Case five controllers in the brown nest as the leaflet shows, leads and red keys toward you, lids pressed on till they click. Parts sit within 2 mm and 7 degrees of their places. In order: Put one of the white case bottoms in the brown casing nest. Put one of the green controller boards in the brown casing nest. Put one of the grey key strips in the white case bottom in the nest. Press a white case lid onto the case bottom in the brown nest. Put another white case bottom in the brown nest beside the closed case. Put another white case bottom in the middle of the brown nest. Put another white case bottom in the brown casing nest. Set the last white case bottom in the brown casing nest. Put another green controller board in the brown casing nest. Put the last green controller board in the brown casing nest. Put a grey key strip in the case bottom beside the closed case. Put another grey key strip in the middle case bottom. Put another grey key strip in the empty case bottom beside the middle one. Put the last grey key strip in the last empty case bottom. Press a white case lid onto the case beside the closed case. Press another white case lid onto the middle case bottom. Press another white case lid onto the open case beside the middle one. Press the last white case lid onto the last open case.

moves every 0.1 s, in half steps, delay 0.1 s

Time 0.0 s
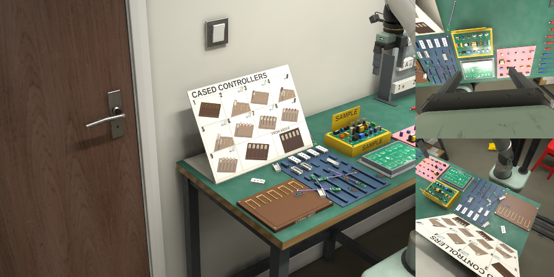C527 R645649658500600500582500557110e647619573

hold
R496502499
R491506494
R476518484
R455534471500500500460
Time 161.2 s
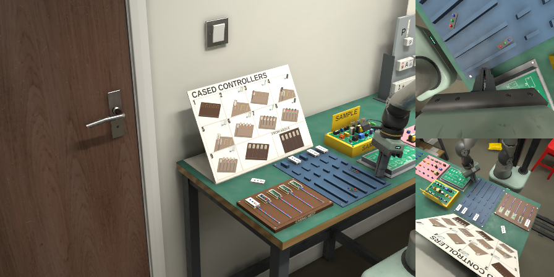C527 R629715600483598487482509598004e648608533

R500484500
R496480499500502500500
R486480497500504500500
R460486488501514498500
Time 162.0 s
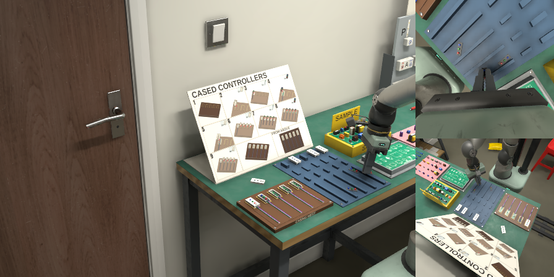C527 R614710596485598492501508600004e647608525

R381494463503546493500
R379494463501546492500
R379494463500546494500
R379496463499546493500
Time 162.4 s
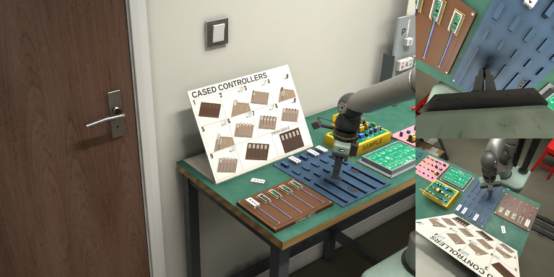C527 R588709588490599499535505593004e644609526

R379496463499546493500
R380496465499546493500
R383494464499546493500
R400498469498540495500
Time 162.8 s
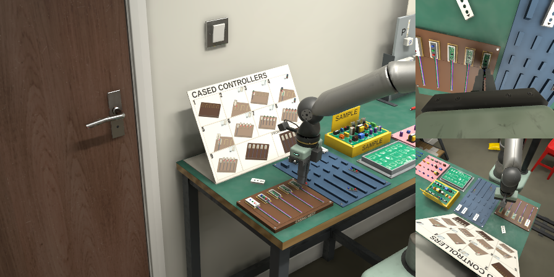C527 R562708579496600501565502576004e638610544

R422502475497532497500
R452508485498520499500
R479512494500508500500
R494510498
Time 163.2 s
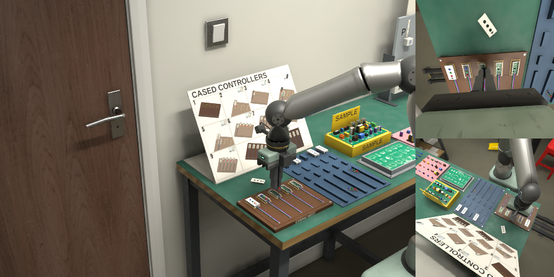C527 R545708574500600500581500559004e626615556

R497508501
hold
R502502501
hold
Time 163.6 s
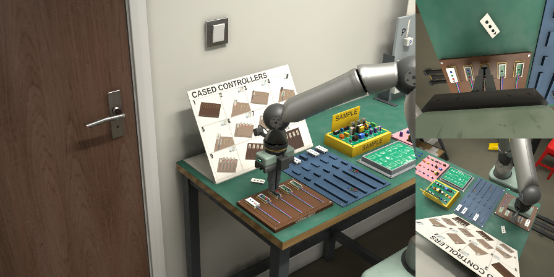C527 R543710574499600500582500557004e625616557

hold
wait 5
R500504500
R501508498
R501510498
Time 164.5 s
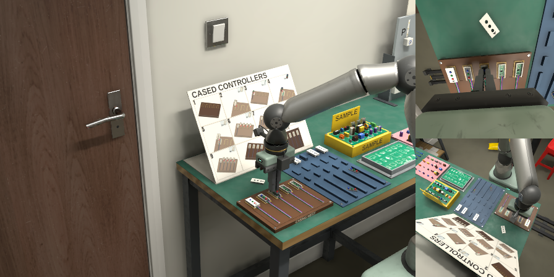C527 R543710574499600500582500557004e625616557

R500506500500502500500
hold
hold
R500500500500500500510
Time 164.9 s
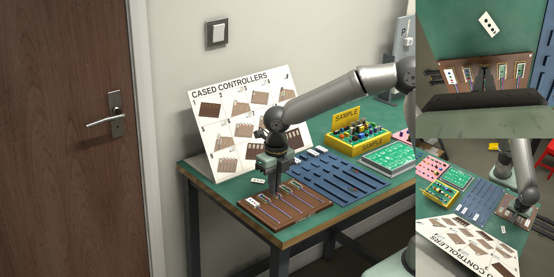C527 R543712574500600500582500557004e625616557

hold
hold
hold
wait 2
R500494500
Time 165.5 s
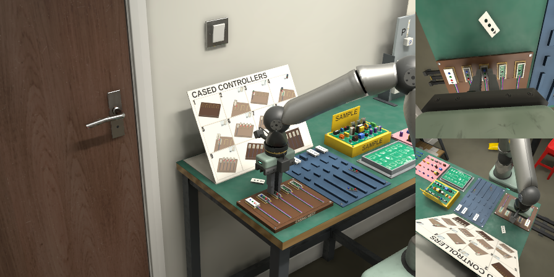C527 R543712574500600500582500557014e625616557

R500488500
R504482501500502500500
R512482507500508500500
R536488519500522500500
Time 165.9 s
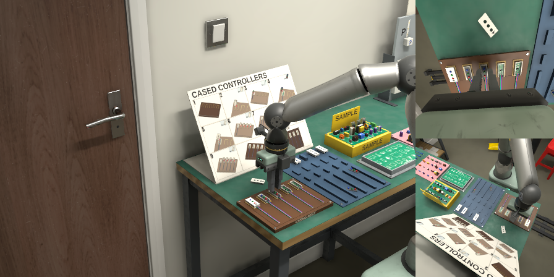C527 R544709574499600500583500555014e625615556

R563496531499538497515
R587496546501552498500
R603498554500564500500
R610498554500568500500
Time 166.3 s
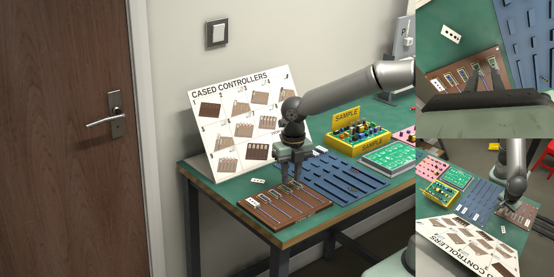C527 R560707582500600500597500526029e633612549

R611498557500568500500
R611498557501568498500
R611498557501568498500
R609498556501568498500
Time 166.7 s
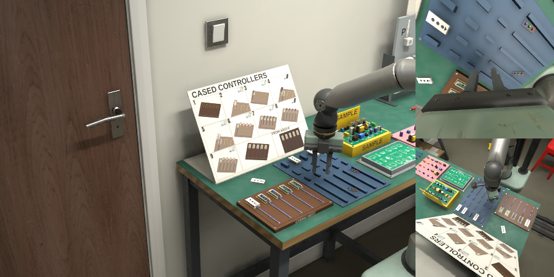C527 R584707595500600500596500473029e642609538

R608498554501566498500
R591500547501556498500
R573504538500544500500
R544508524500528500500
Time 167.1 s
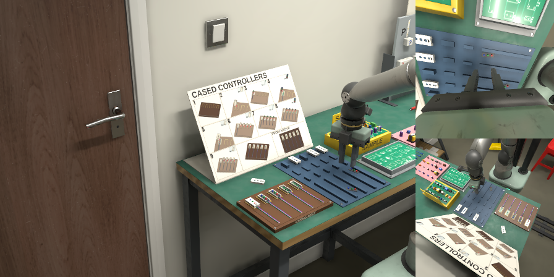C527 R606707606500600500574500432029e645609534

R520512510501512498500
R506512502501504498500
R502508501
R500504500
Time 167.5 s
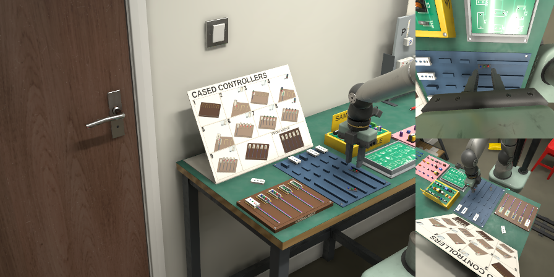C527 R611709608500600500567500425029e645609536

hold
hold
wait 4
R500504500
R500506500501498498500
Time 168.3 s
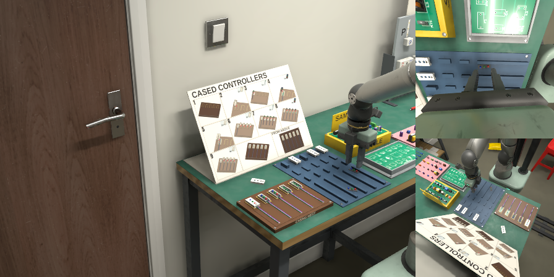C527 R611710608501600500567500425029e645609536

R499512502
R499516502
R500518500502500501500
R500518500
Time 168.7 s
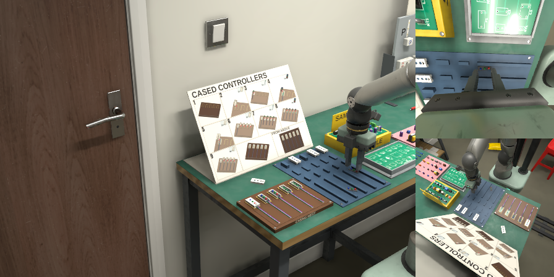C527 R610712608501600500567499426029e645609538

R500514500
R500508500
hold
hold
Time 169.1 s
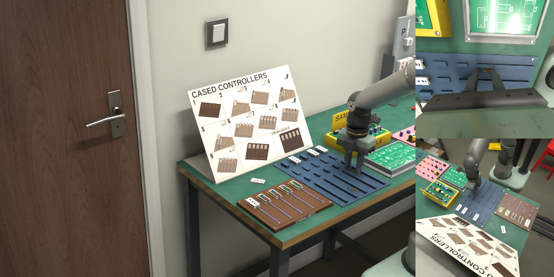C527 R610715608501600501567500426029e645609539

R500500500500500500496
hold
hold
R500500500500500500497
hold
hold
R500500500500500500497
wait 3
R500494500
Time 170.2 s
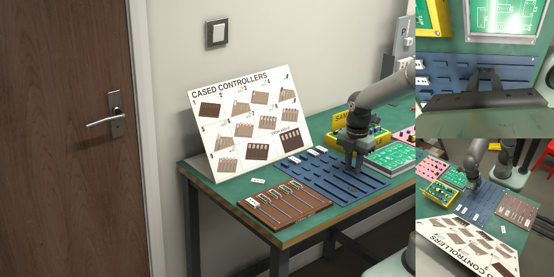C527 R610715608501600501567500426024e645609539

R500488500
R498482499
R491478496
R472482484
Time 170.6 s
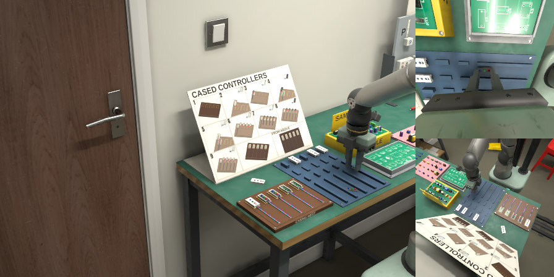C527 R610712608501600501567500426024e645609537

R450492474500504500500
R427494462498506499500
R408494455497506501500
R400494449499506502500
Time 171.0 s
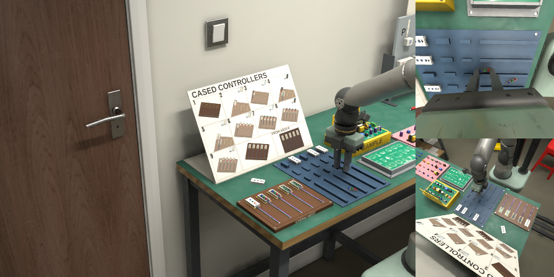C527 R597710601501600501565500424024e644609536

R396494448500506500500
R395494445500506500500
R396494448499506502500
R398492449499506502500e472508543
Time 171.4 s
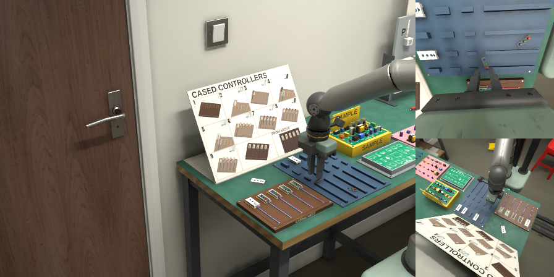C527 R577709591501600501562500421021e640610541

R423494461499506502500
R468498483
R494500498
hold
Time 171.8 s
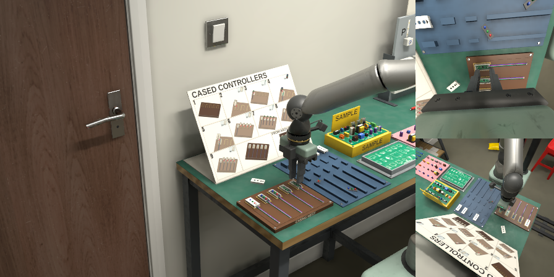C527 R561707583501600500559500419021e635611547

R500500500500500500507
R501496498
R500490500
R500486500
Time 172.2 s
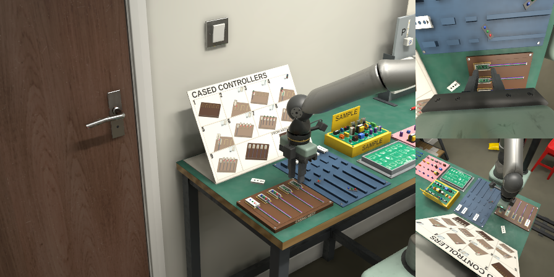C527 R561707583501600500559500419028e635611547

R500486500
hold
hold
R500500500
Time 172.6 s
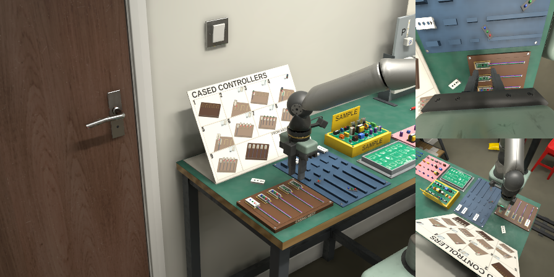C527 R561704583501600500559500419028e636611546

hold
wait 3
R522502511499484508484
R544502520497464518500
R561504524493452523500
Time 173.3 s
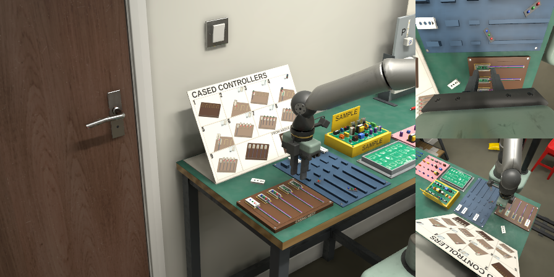C527 R564705584496600499566502425013e637610544

R569508527490446524500
R564508528490448524500
R548510521491460518500
R531514514493474512500
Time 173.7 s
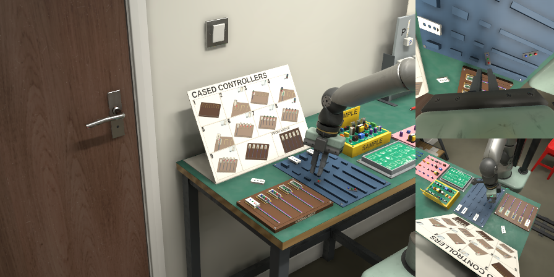C527 R577706589482598490586511450012e643609536

R515512506
R504508501500496500500
hold
hold
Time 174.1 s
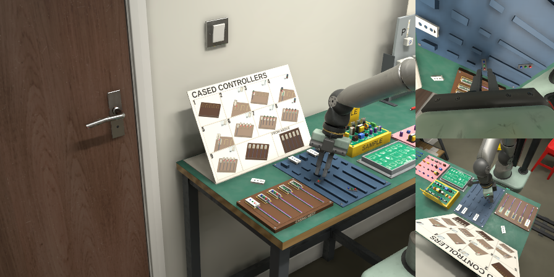C527 R581708591478596484591514461012e643609538

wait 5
R498502499
R498506499498502499500
R497512501
R497516501
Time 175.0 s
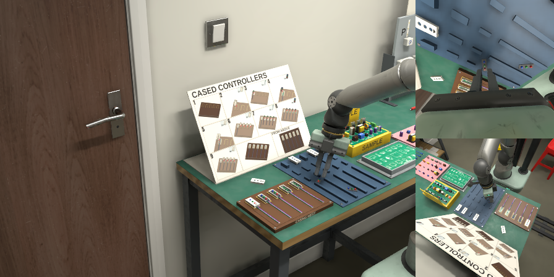C527 R581709591478596484591514461012e643609539

R497518501501500498500
R497518501
R500514500
R500508500
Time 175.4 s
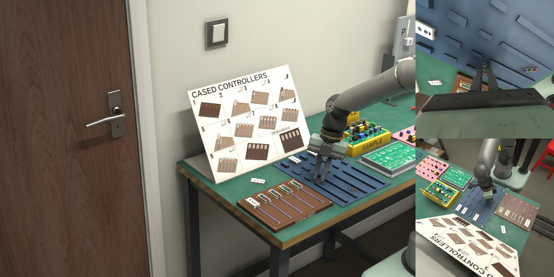C527 R580713592479597484591513460012e642609542

hold
hold
R500500500500500500488
R500500500
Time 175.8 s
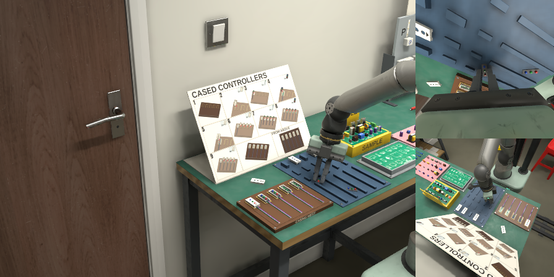C527 R580714592479597484591513460012e642609543

hold
hold
hold
hold
R500494500
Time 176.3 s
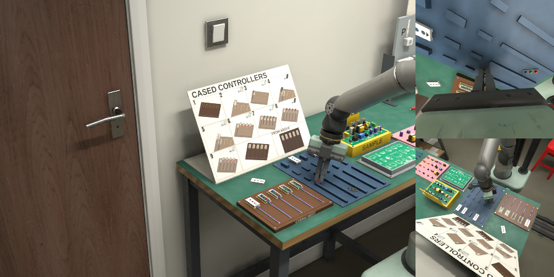C527 R580714592479597484591513460004e642609543

R500488500500498500500
R496480499500496500500
R488478493503488499500
R464482481507462492500
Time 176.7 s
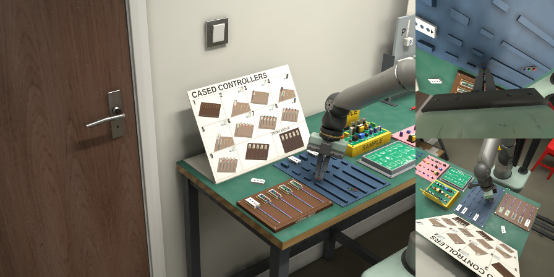C527 R580711591480597484591513462004e642609541

R441488470511436487500
R424492463518420488500
R420492457521414491500
R424496459520418493500
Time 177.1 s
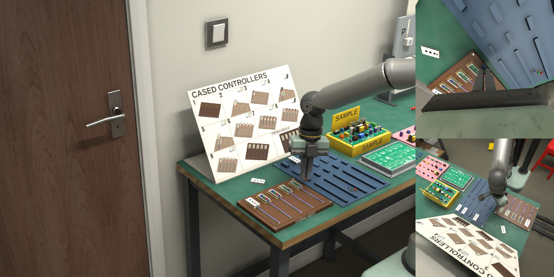C527 R566708584495599489599506514004e638610546

R432500466519428497500
R455506478513454501500
R480510490506480502500
R494510498502494501500
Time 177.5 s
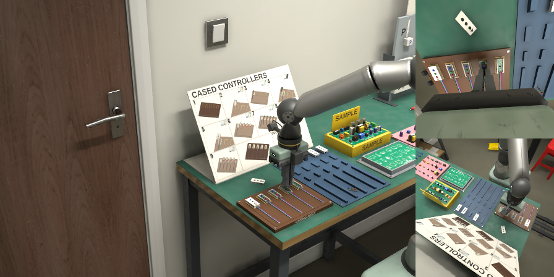C527 R554709578500600500583500556004e631613551

R498508499
hold
hold
hold
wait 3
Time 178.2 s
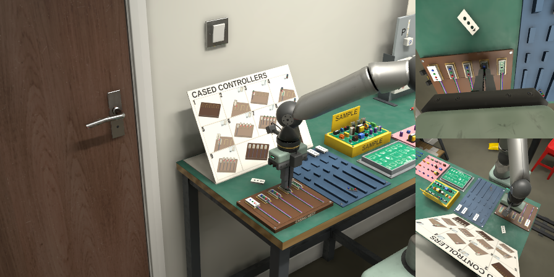C527 R553710578500600500582500557004e631613552

hold
R502500501499498502500
R502502501501498503500
R502506501
R500508500
R500508500
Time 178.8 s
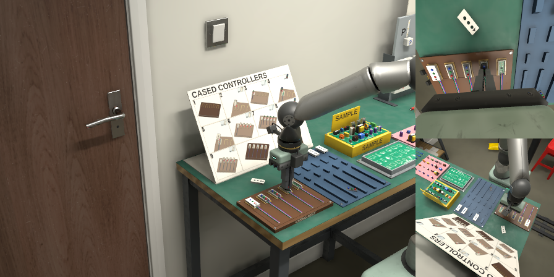C527 R553710578499600500582500558004e631613551

R500506500
hold
hold
hold
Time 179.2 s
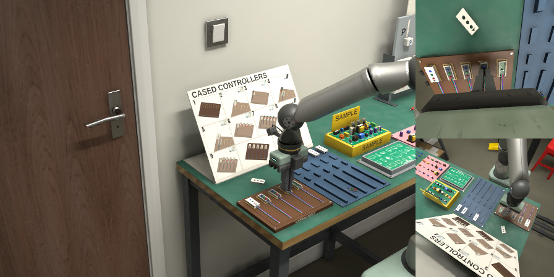C527 R553712578499600500582500557004e631613552

R500500500500500500510
hold
hold
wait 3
R500494500
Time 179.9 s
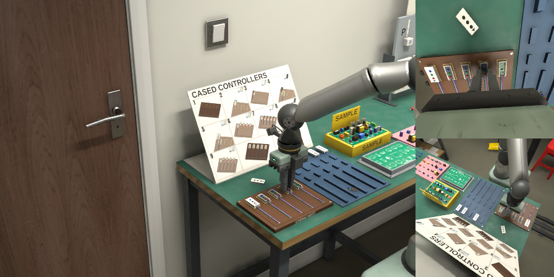C527 R553712578499600500582500557014e631613552

R500488500
R504482500500498500500
R517482500500494500495
R546486503500484500500
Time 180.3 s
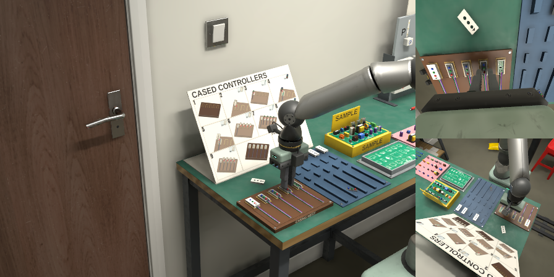C527 R554709578499600501581500559014e632612550

R575494506500472500500
R600496508500462500500
R615498509498456499500
R622498508498454499500
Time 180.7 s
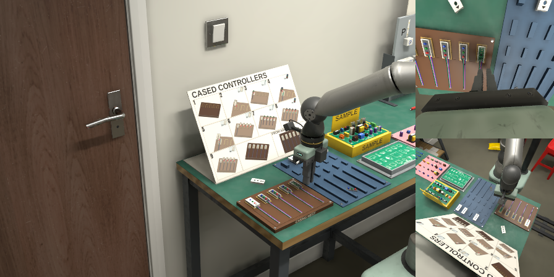C527 R569707579499600500568501573008e640609537

R620498507501456498500
R607500506501460498500
R588504507499466497500e512506449
R556508505499478497500
